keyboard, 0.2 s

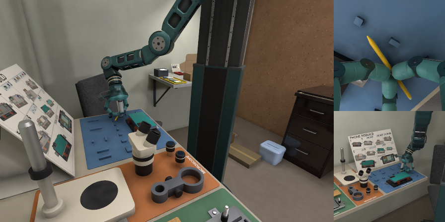R -222 344 749, 0 100 0, -51 0 86, 3, tips 0 -8 136, 11 6 136, -8 4 136. Base. Camera 1160, 1 38 92, 100 -2 0

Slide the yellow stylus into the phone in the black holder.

> a3 f6 s3 q5 x3
